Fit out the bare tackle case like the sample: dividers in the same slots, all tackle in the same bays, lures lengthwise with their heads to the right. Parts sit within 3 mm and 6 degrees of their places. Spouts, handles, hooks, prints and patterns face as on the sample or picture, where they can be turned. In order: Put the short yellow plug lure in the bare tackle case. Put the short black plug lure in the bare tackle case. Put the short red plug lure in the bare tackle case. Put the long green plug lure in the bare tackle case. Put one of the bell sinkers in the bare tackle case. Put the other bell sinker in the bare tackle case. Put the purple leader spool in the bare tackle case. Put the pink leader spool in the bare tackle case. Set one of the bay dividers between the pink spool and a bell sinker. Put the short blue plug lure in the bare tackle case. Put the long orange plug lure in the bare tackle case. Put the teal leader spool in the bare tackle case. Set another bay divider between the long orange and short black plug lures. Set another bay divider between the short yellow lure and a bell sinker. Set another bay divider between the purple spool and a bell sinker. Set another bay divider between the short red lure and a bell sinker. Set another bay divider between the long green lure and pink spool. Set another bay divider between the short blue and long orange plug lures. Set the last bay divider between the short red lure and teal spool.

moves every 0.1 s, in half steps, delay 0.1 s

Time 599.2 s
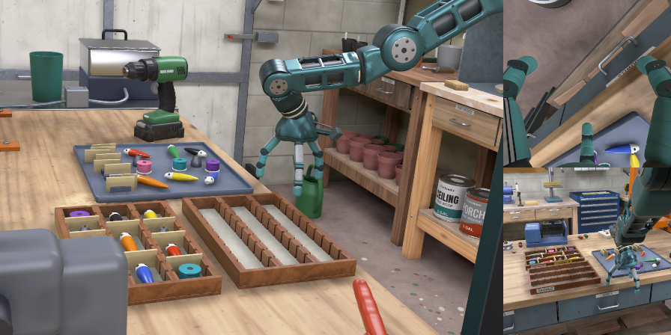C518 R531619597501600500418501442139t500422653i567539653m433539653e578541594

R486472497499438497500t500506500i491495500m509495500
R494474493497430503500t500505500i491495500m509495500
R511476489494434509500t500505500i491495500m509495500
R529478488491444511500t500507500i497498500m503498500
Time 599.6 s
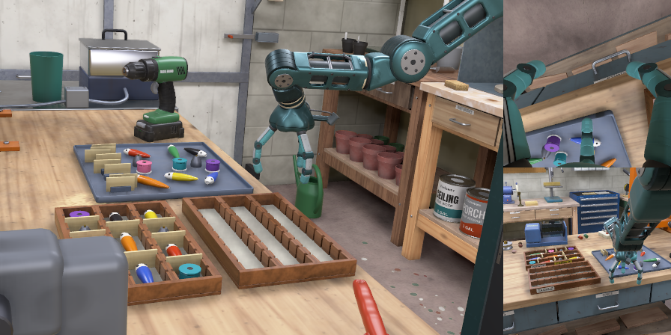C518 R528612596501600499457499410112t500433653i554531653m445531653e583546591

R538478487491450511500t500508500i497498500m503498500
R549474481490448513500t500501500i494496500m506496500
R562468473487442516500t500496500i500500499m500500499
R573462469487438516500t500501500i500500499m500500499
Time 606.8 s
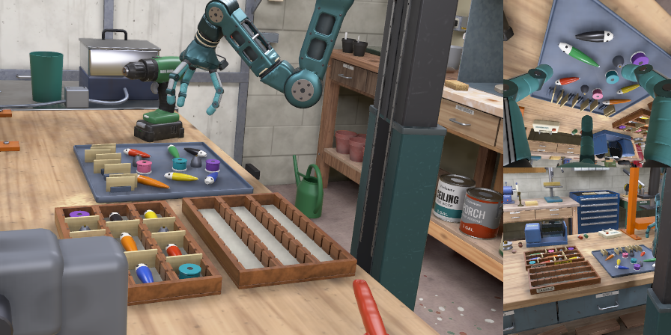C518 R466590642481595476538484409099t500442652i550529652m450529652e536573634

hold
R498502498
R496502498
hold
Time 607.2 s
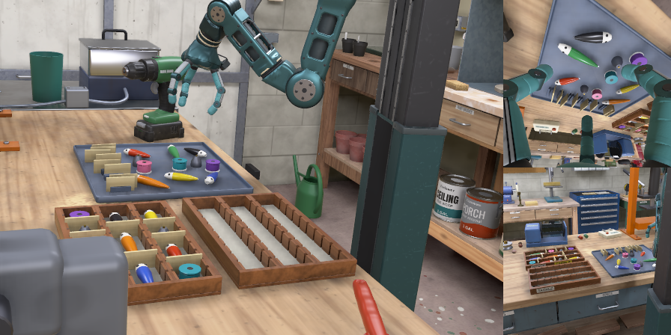C518 R466590642481595476538484409099t500442652i550529652m450529652e536573634

hold
hold
B500500500 E505501
E526505
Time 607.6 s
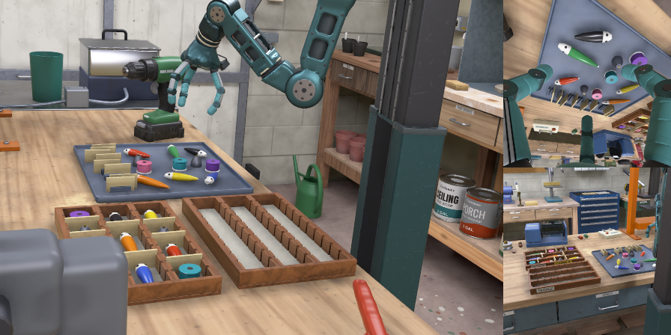C518 R466590642481595476538484409099t500442652i550529652m450529652e536573633

E558510
E589516
E609519
E610520
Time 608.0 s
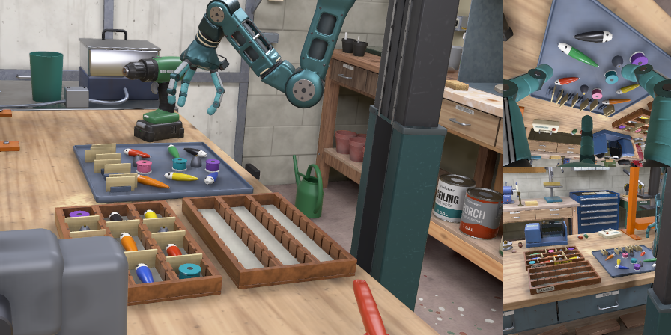C518 R466590642481595476538484409099t500442652i550529652m450529652e536573633

E592516
E560510
hold
hold
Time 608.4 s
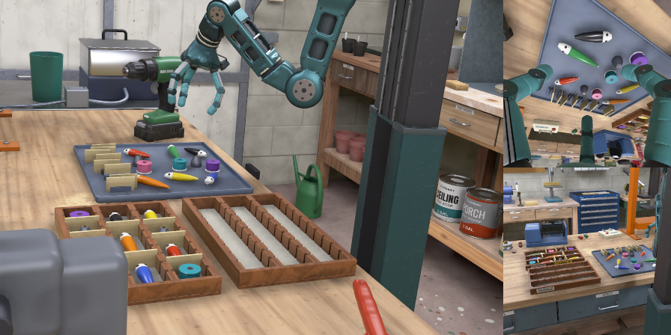C518 R466590642481595476538485409099t500442652i550529652m450529652e536573633

hold
hold
hold
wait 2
R500510500e500510500
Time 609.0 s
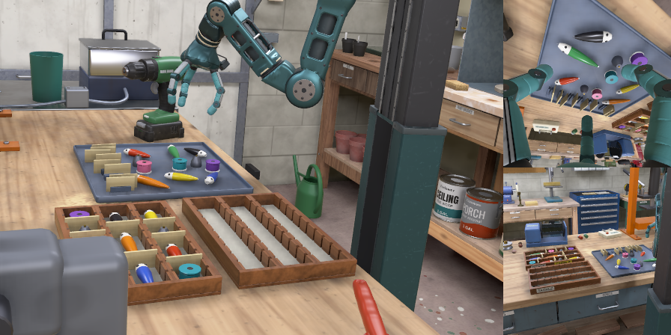C518 R466590642481595476538484409099t500442652i550529652m450529652e536573633

R500526500e500526500
R500538500e500538500
R500542500e500542500
R500538500e497542500
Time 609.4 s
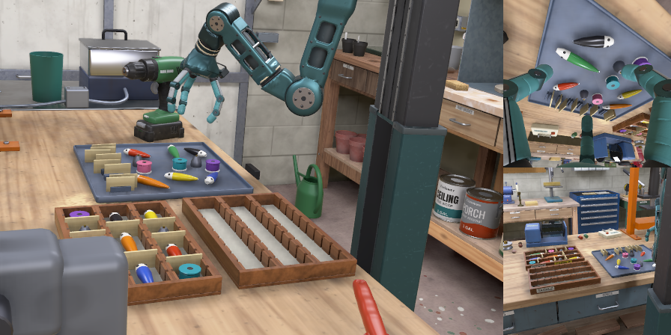C518 R466596642481595476538485409099t500442652i550529652m450529652e536578633

R500526500e497530500
R500510500
hold
hold
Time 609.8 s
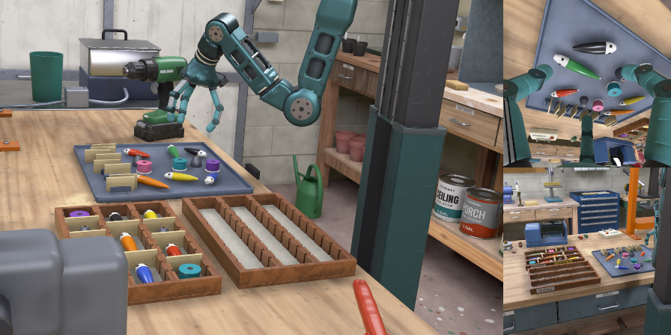C518 R466601642481595476538484409099t500442652i550529652m450529652e536584633

hold
R501498496495510503500
R500496490485524509500
R502496484476536511500
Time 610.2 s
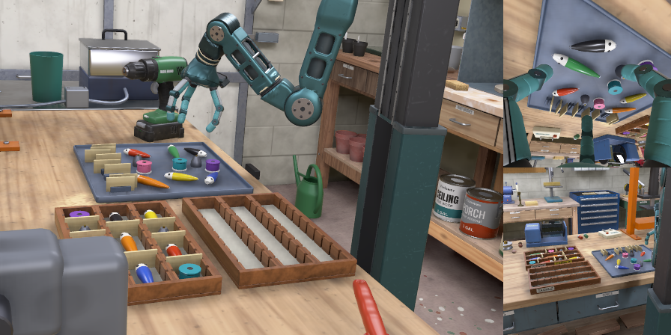C518 R466601641478594474533482407099t500442652i550529652m450529652e536584633

R505500478469546514500
R503502474462554516500
R502502471456558514500
R501502470454558510500
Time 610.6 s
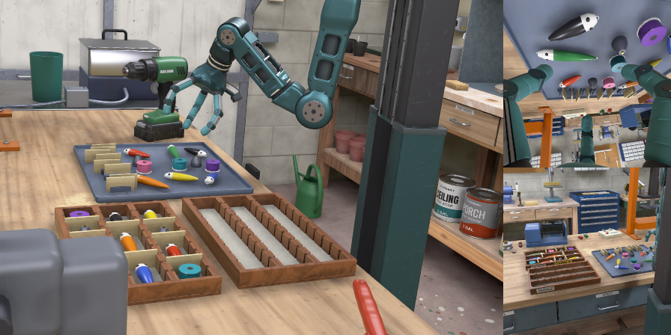C518 R466600637459584465506464407099t500442652i550529652m450529652e543585633

R499502469454558510500
R498502468455560508500
R499502466455562505500
R497500465458562502500
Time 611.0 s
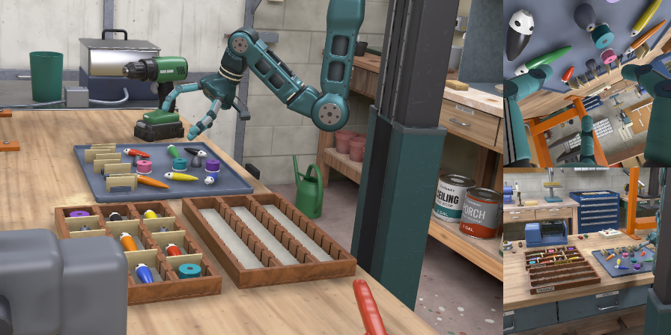C518 R465600629434566463469432434099t500442652i550529652m450529652e552585631

R496500466457560499500
R496500466457560496500
R496500466457560494500
R498500468456560491500
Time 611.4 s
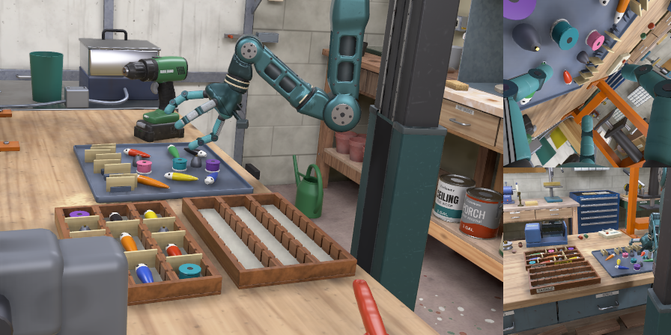C518 R464600622422557475449418473099t500442652i550529652m450529652e558585631

R498500470453560488500
R498500470453558486500
R500500472454558484500
R498498473454556484500
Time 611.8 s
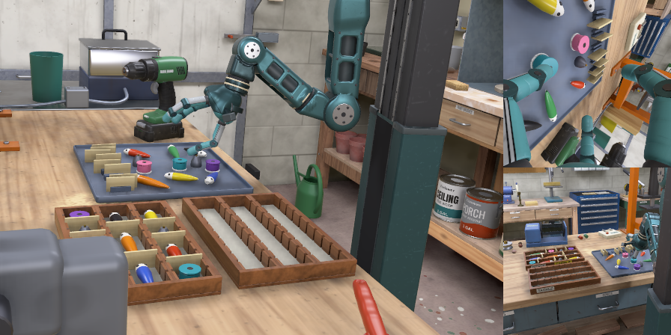C518 R464600615420560494442425533099t500442652i550529652m450529652e557585632

R498500473452556483500
R500500474454556481500
R500500474454556481500
R499500476454556481500
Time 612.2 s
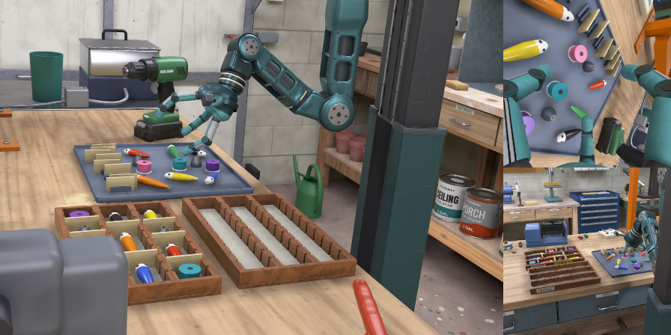C518 R464600610427568504455448573099t500442652i550529652m450529652e554585632

R499502476454556481500
R499502476455558482500
R497502475457558484500
R497504475457558484500
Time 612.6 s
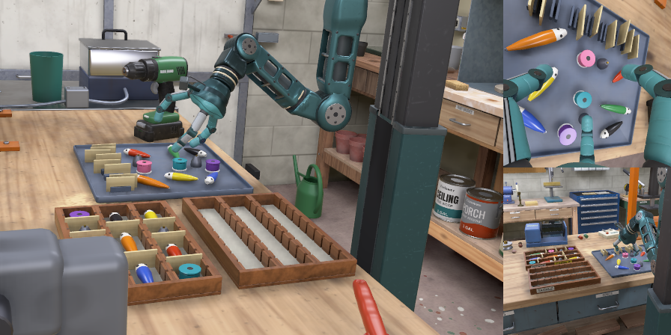C518 R464601604442581507494486599099t500442652i550529652m450529652e552585632

R497504475458558482500
R496506479462554483500
R496510482468548485500
R498516486477536490500
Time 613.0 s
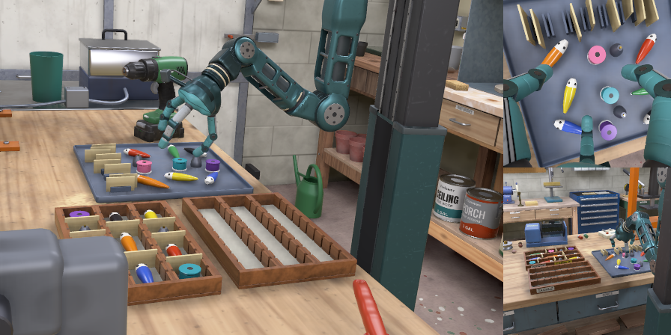C518 R463602599456589504535514593099t500442652i550529652m450529652e550585631

R500518490485524493500
R501512496492512497500
R501504498498504499500
hold
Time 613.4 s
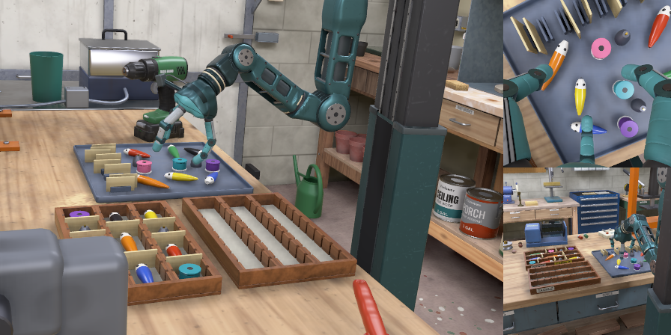C518 R463605597460592501550520584099t500442652i550529652m450529652e551585631

hold
R500518503
R501536506
R499538504
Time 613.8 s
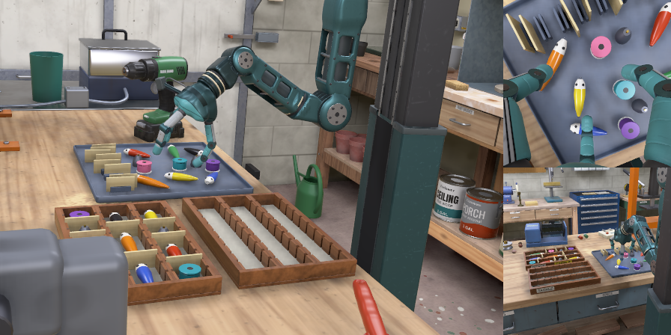C518 R463608597460592502550520584099t500442652i550529652m450529652e551585632

R499532502
R500522500
R501512498
R502504488
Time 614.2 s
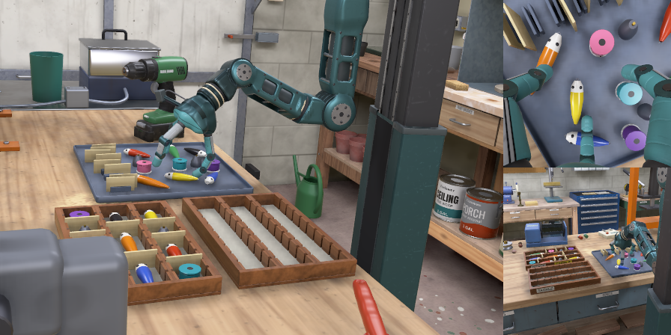C518 R463614597460592502550520584099t500442652i550529652m450529652e554585633

R502500478
R501500476
R499500476
R496500476
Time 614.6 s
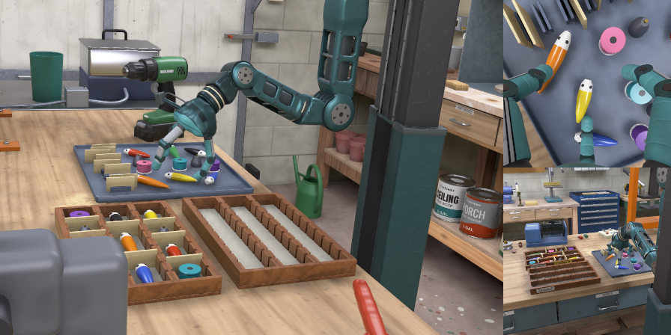C518 R464615593460592502550520584099t500442652i550529652m450529652e553585632

R495498478
R497486488
R498474496498498499500
R501468498483496492500
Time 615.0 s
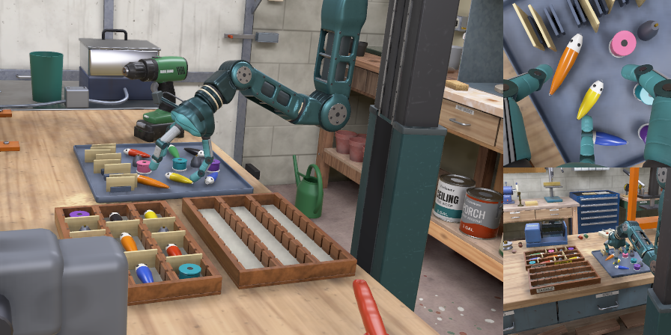C518 R463612589460592502550520584099t500442652i550529652m450529652e551585631

R502470497467494484500
R506486492455492477500
R508500486450490476500
R506504489467494484500
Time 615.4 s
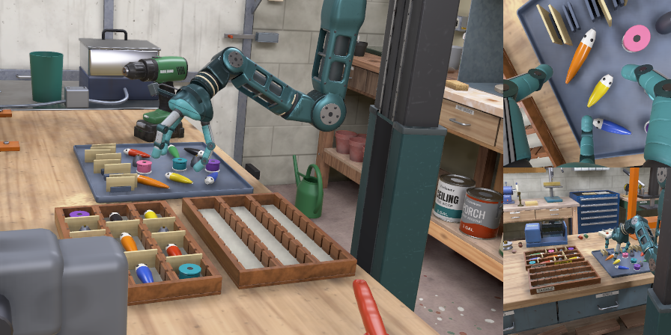C518 R464608587473593475549535579099t500442652i550529652m450529652e548585631

hold
hold
hold
R501516498
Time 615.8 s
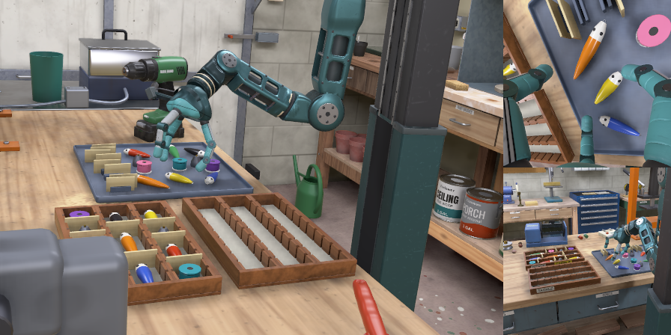C518 R465608586478591466550541577099t500442652i550529652m450529652e547585631

R501532498502500501500
R501536498
R501532498t500504500i497498500m503498500
R501524498t500506500i495497500m505497500
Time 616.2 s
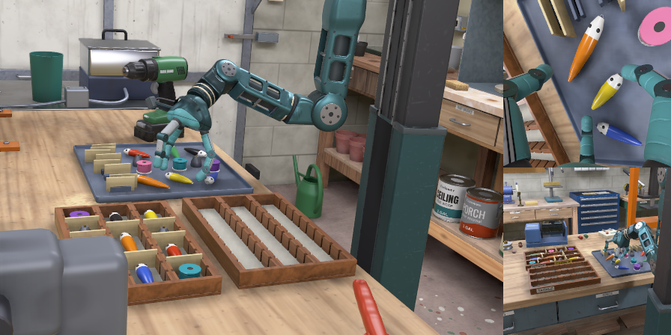C518 R465614586478592466550540577099t500442652i550529652m450529652e549585631

R500516500
R500508500t500504500i495497500m505497500
Rt500502500i497498500
R500502500t500506500i492496500m508496500
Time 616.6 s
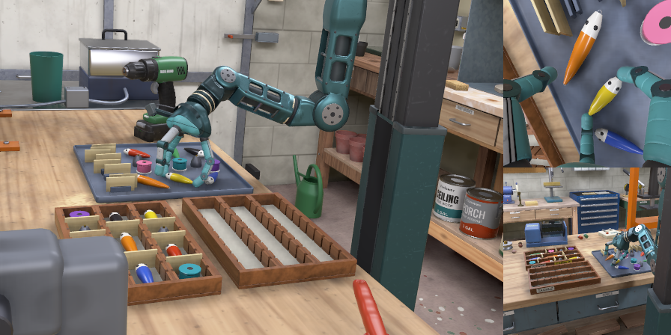C518 R465618585478591466550540577087t500448652i545526652m455526652e550585631

Rt500509499i489493499m511493499
Ri488493499m512493499
Rt500497500i499500500m501500500
R499498502
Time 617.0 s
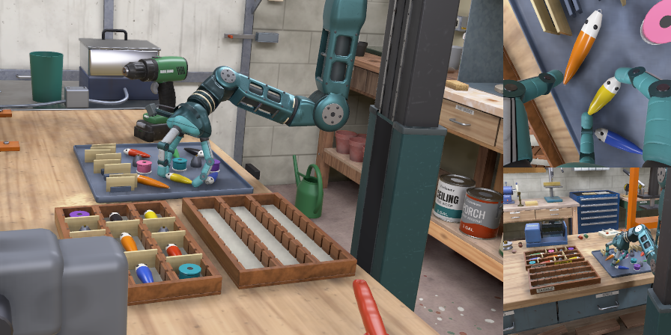C518 R465618585478591466550540577079t500456652i543525652m457525652e550585631

R500482500
R500464500
R501454498502496504500m502499500
R504456498504490508500
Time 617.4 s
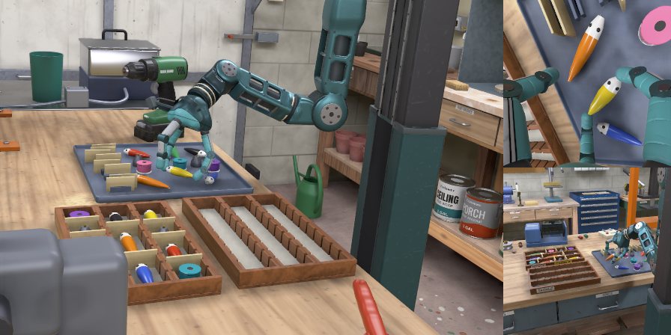C518 R465614585478591466550540577084t500451652i544525653m456526652e549585631

R509468495510478516500i498499500m503498500
R512480492516466525500
R517486488521454532500
R520488488525446535500i497498500m503498500
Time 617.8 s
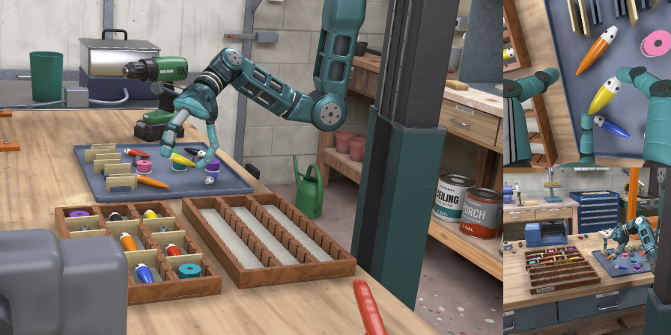C518 R467607584471591469532539586084t500451652i544525653m456525652e549585631

R521492486529444538500
R521494486530442539500
R521494486531442538500m504498500
R520494485531442538500
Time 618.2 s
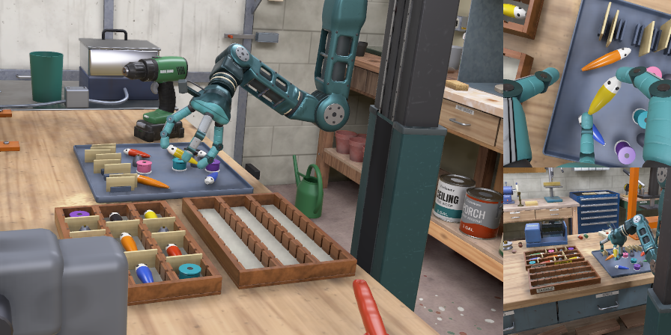C518 R471604582458587473483521596084t500451652i544525653m456525652e550585631

R520498485531444538500i496498499
R521498486533444536500
R521498486534442537500
R520498485534442537500i496498500m504497500
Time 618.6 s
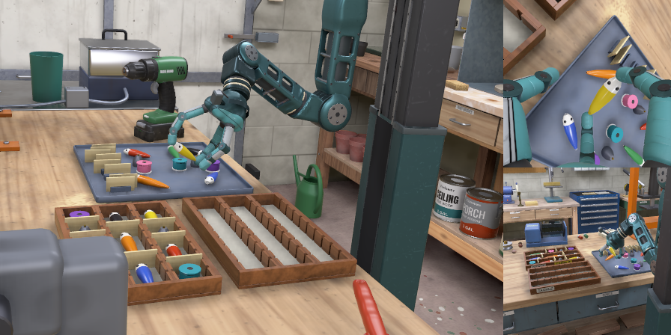C518 R476603578444578472438483577084t500451652i544525652m456525653e551585631

R520498485533442536500i496497500
R520498485531442535500m505497500
R519500482533442536500i495497500
R519500482531442538500
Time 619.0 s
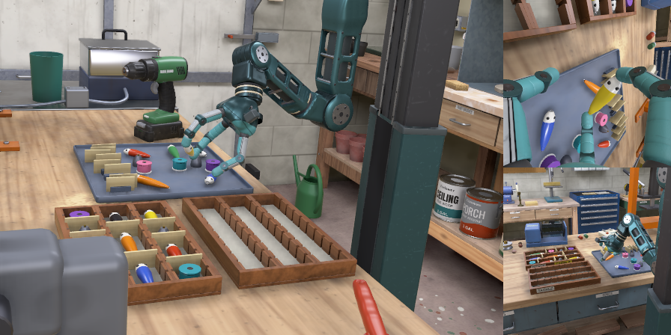C518 R480603574437569464423448536083t500451652i544525652m457525653e552585632

R521500483530442536500
R522500482531442535500
R521498481530442536500m505497499
R521500481530440536500
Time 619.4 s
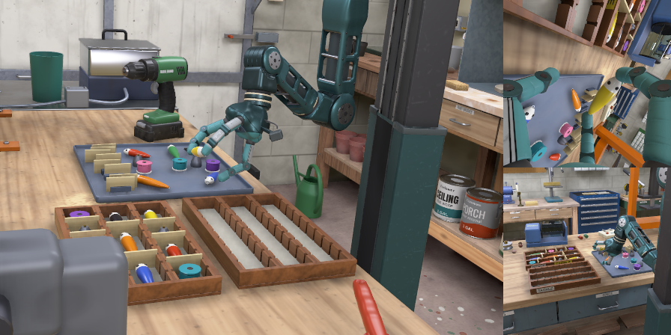C518 R485603570438561451436424488083t500451652i544525652m456525653e554585633

R521500481531440535500i494497500
R523500480534440534500m505497499
R523500480534440534500
R523500480534442532500
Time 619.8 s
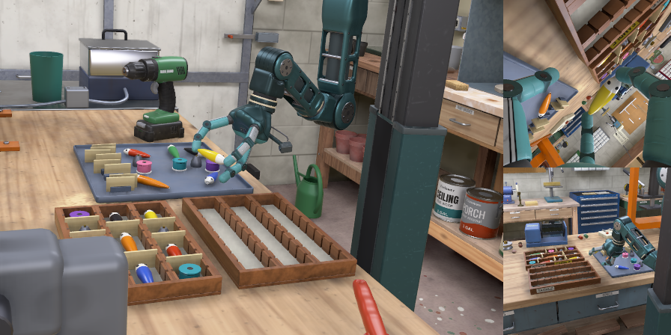C518 R490603565447559439473420446083t500451652i543525653m457525652e554585635

R525500479535442530500
R523498477538440530500
R523498477538440530500i494496499m506497499
R525498479539442528500m506497500
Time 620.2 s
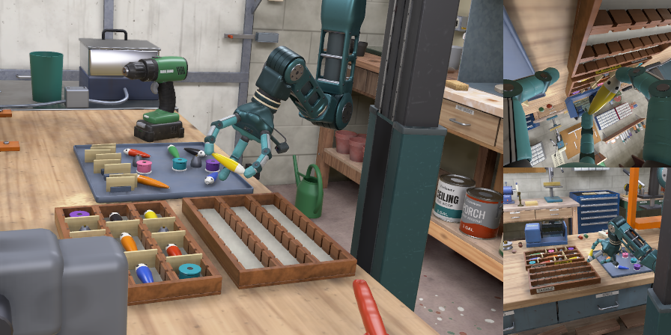C518 R495603561460565435514434426083t500451652i543525653m457525652e553585634

R526500480539442528500
R526500480539442528500
R525500479542444528500
R525502479543444529500m507496499
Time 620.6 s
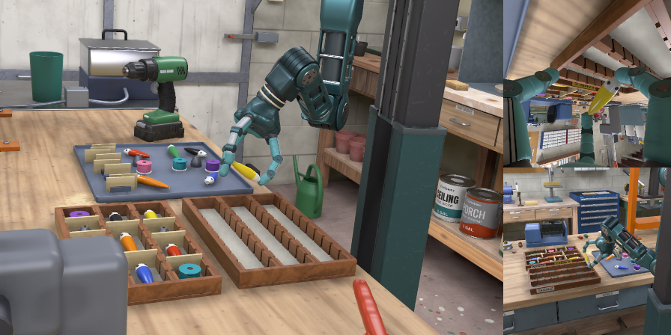C518 R501603556473578443564470429083t500451652i543525653m456525653e551585630

R526502480540444529500
R526502480540444529500i494496499
R526504480540444529500
R526506480540444529500
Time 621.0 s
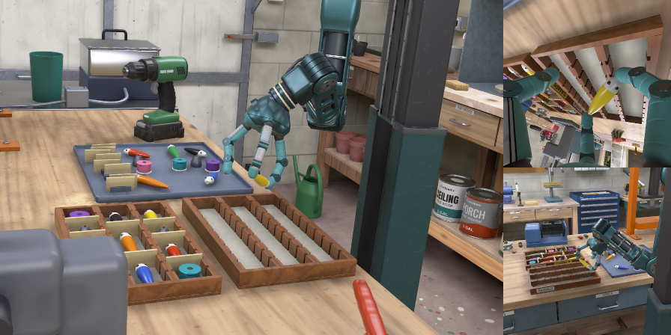C518 R507603552476588459591506459083t500451652i543525652m457525652e550585626

R526508480540444529500
R525508479540444529500
R523510480537450527500i493496499m507496499
R521514483534456524500
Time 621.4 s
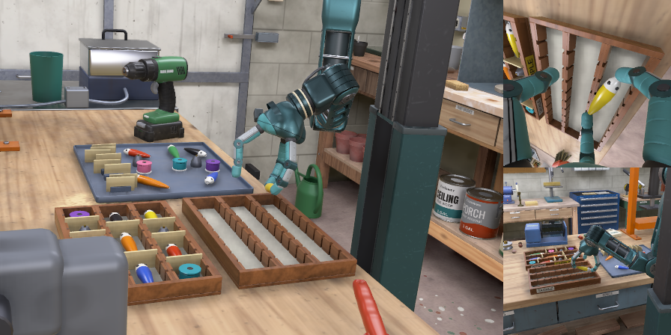C518 R512605548469592476594534506083t500451652i543525652m457525652e551585624

R516520490526466518500
R511522493517478511500
R505516497508488503500
hold
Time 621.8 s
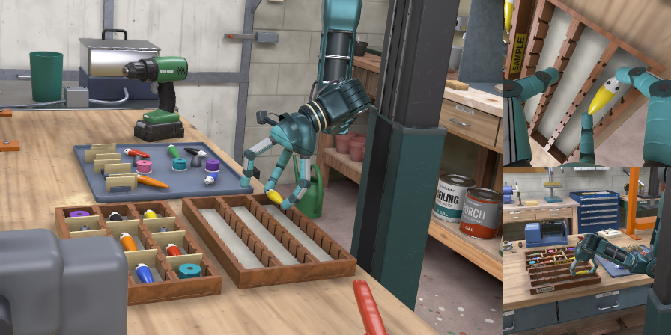C518 R515609546462591485585541533083t500451652i543525652m457525652e551585623

Rm508496499
hold
hold
R500506503
R499516504502502501500
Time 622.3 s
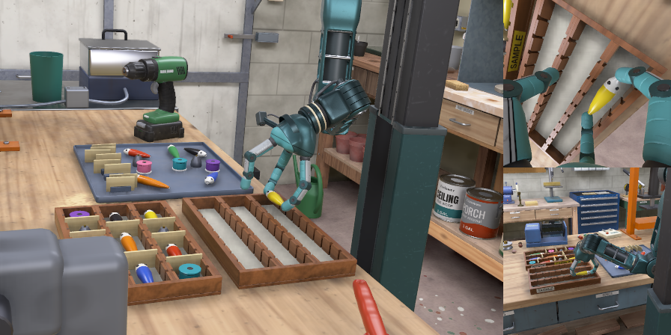C518 R515610546462591484585541534083t500451652i543525652m457525652e551585624

R500522503i492496499m508495500
R500526500
R500522500
R500516500t500497501i495497500m505497500
